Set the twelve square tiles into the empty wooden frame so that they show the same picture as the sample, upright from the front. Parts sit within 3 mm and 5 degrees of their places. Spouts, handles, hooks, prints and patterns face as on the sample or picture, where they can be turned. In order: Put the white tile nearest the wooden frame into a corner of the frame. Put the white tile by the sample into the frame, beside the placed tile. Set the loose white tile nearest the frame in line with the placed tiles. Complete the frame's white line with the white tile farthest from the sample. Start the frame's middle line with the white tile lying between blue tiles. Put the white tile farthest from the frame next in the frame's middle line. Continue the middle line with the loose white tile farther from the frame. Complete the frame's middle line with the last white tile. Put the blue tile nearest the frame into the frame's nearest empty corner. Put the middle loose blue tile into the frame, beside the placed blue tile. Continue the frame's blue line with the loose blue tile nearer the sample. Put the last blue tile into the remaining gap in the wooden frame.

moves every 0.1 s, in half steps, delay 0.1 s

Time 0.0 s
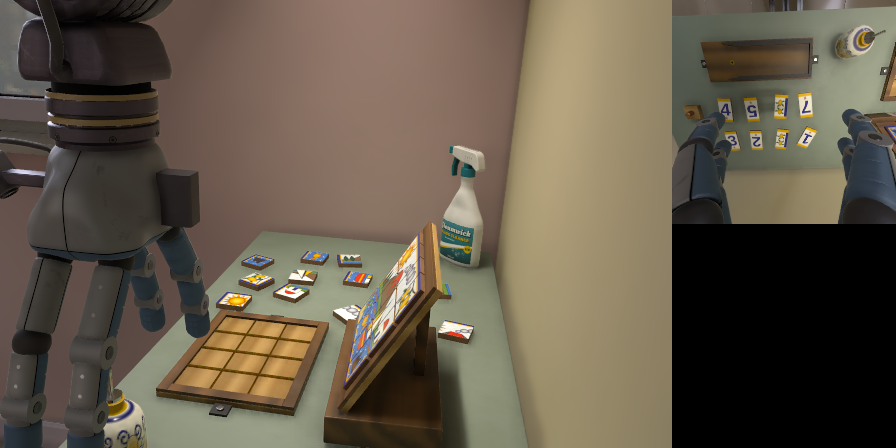C518 R469554335501600499519500598126t518426647i518574647m482574647r482426647e400428352

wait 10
B501500503
B503500510
B506500520
B509500530
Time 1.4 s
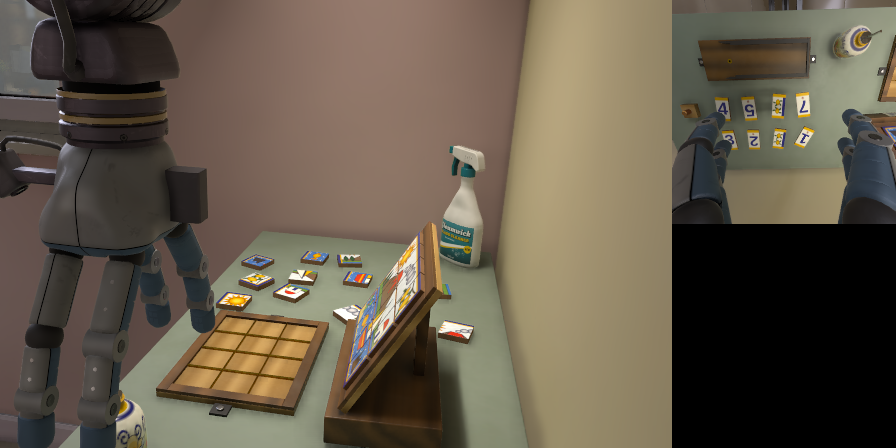C518 R470554338501600500517500599126t518426647i518574647m482574647r482426647e401428353

B512500540
B515499550
B518499559
B521498566
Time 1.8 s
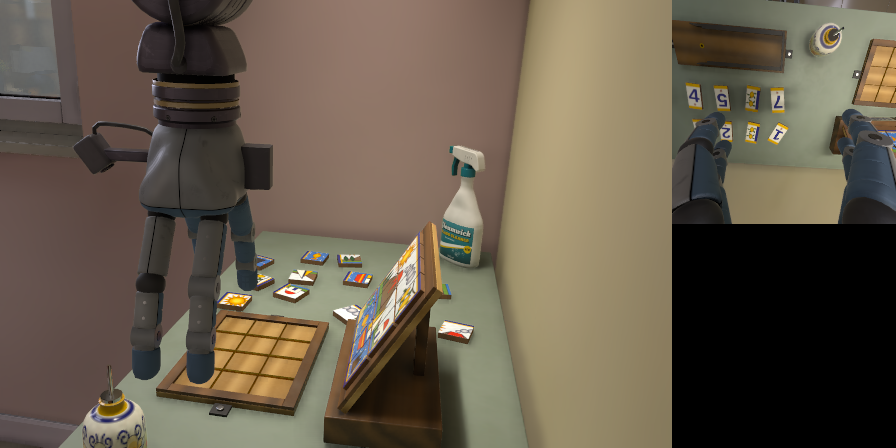C518 R479554360501600500505500600126t518426647i518574647m482574647r482426647e407428365

B523496573
B525495578
B526494582
B527492585
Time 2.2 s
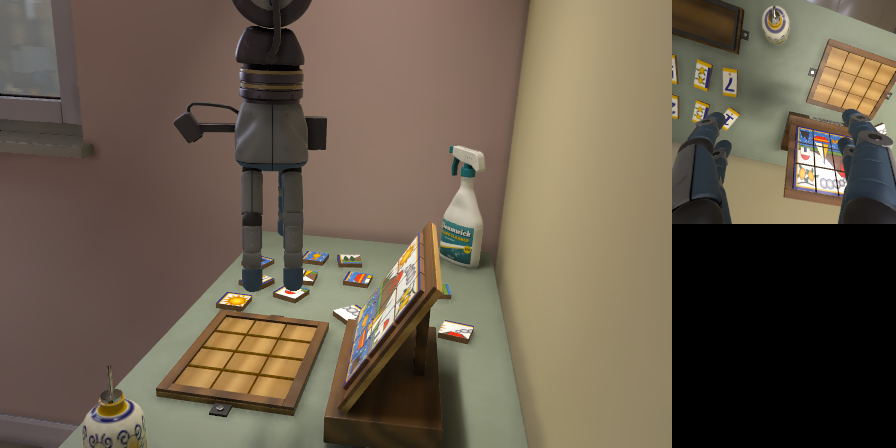C518 R487554399501600500484500599126t518426647i518574647m482574647r482426647e416428388

B527490587
B526488587
B525486586
B524486584
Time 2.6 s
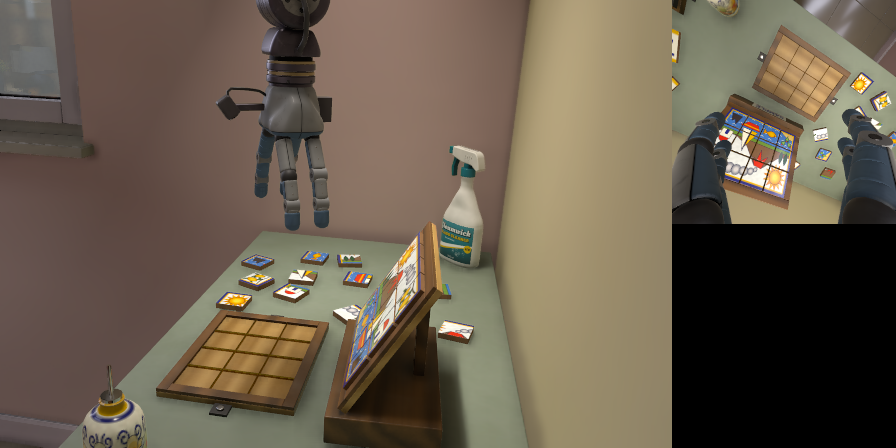C518 R487554443501600500461501592126t518426647i518574647m482574647r482426647e421428415

B522485580
B519485575
B516485569
B514486563
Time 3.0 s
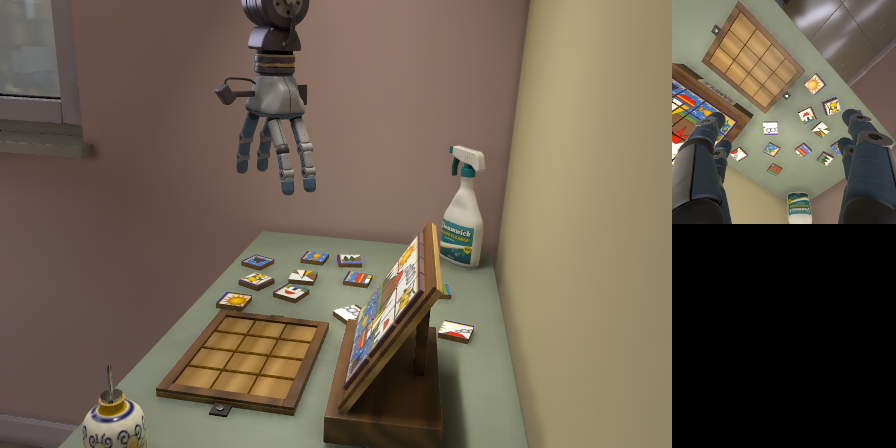C518 R478554479501600500442501581126t518426647i518574647m482574647r482426647e419428438

B512488554
B509490545
B506492535
B504494526
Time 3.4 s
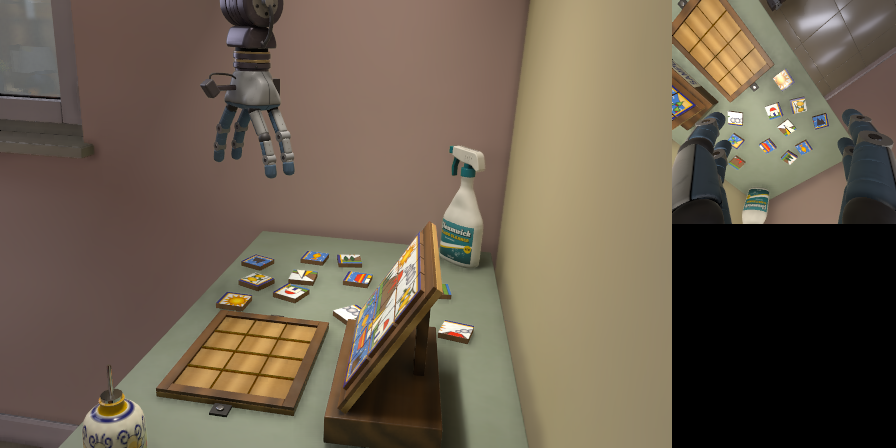C518 R466554501501600500430501572126t518426647i518574647m482574647r482426647e414428453

B503496515
hold
hold
hold
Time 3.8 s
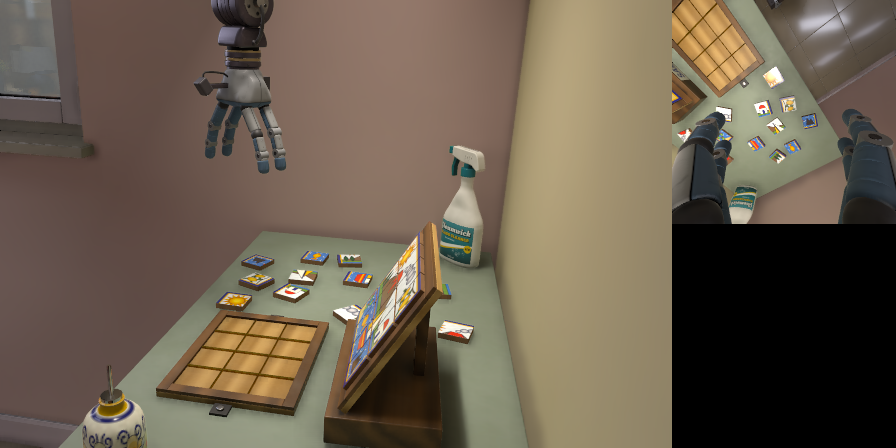C518 R463554506501600500428500569126t518426647i518574647m482574647r482426647e412428457

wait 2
R501504501
R503514503e506510505
R504528504e510518510
R504542504e512526514
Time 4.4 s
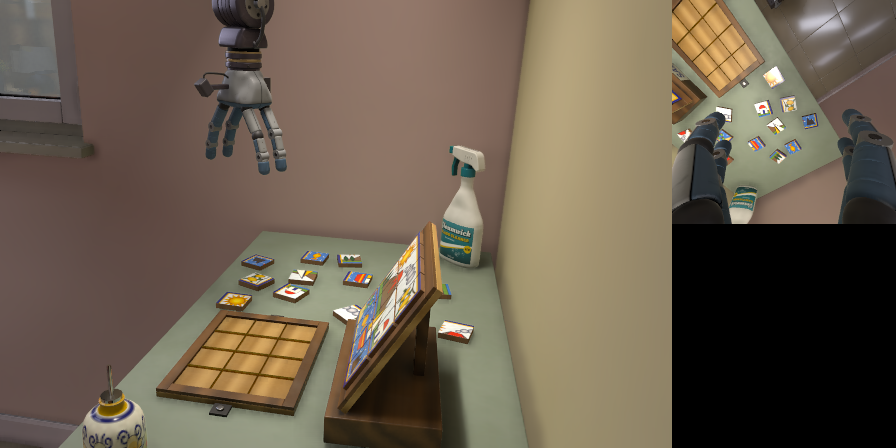C518 R463554506501600501428500569126t518426647i518574647m482574647r482426647e412429457

R500546500e513530515
R501558501e516536518
R500552500e513534515
R500548500e512532511
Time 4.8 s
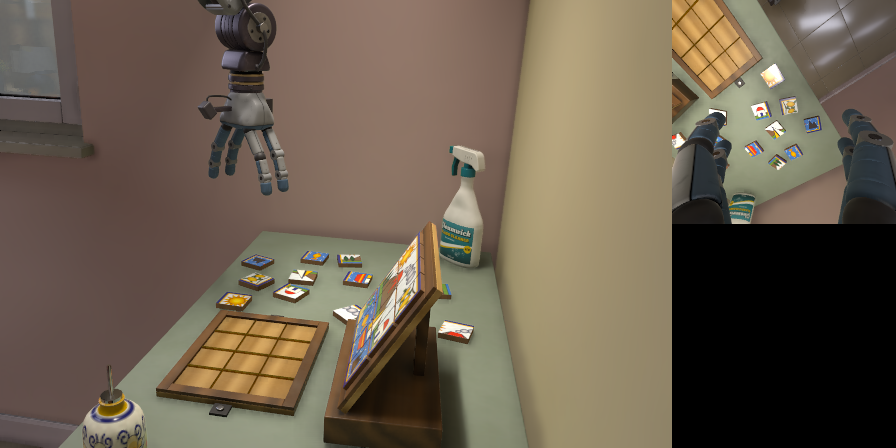C518 R464565507501600500428500569126t518426647i518574647m482574647r482426647e415435460

R500546500e510532510
R499548499e510534510
R499544499e509532508
R499542499e507532507
